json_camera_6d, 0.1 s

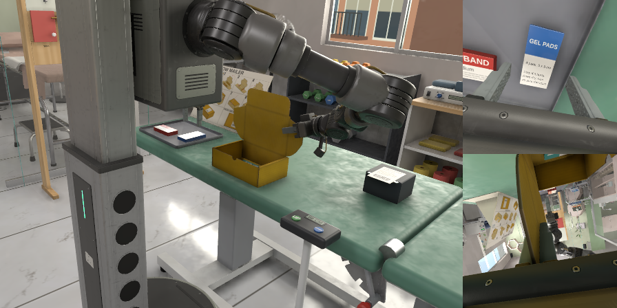R 190 -82 1328, -66 4 75, -73 22 -65, 2. L -169 -143 1675, -5 93 37, 71 29 -64, 81. Base. Camera 564, 5 -93 -36
{"right": {"position": [0.190, -0.082, 1.328], "rotation": [0.190, 0.975, 0.111, -0.728, 0.216, -0.651], "gripper": 0.002}, "left": {"position": [-0.169, -0.143, 1.675], "rotation": [0.705, -0.225, 0.673, 0.708, 0.292, -0.643], "gripper": 0.081}, "base": [0.000, 0.000, 0.000]}

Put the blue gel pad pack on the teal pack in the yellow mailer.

{"right": {"position": [0.190, -0.081, 1.328], "rotation": [0.191, 0.975, 0.110, -0.727, 0.216, -0.651], "gripper": 0.000}, "left": {"position": [-0.172, -0.118, 1.685], "rotation": [0.707, -0.224, 0.670, 0.705, 0.294, -0.646], "gripper": 0.081}, "base": [0.000, 0.000, 0.000]}
